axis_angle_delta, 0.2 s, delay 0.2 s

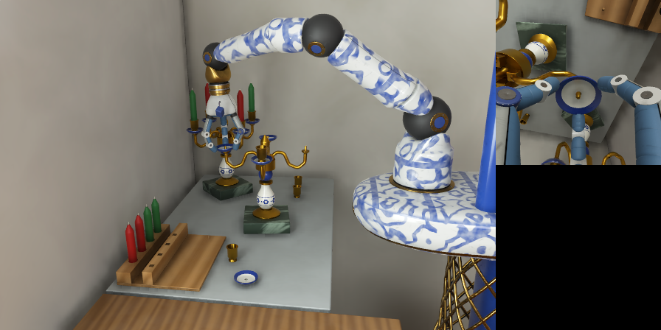R 596 -55 1050, -5 -1 -100, 96 -29 -4, 53, tips 0 -34 147, 30 17 147, -30 18 147. Base. Camera 258 1178 1395, 21 -93 -30, -98 -21 -3

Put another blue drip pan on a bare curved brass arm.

position: 0.2 0.8 2.8; rotation: -0.03 0.00 1.00 0.5; gripper: 6.1; thumb: 0.0 -0.6 0.0; index: 0.5 0.2 0.0; middle: -0.5 0.2 0.0
base: 0.0 0.0 0.0
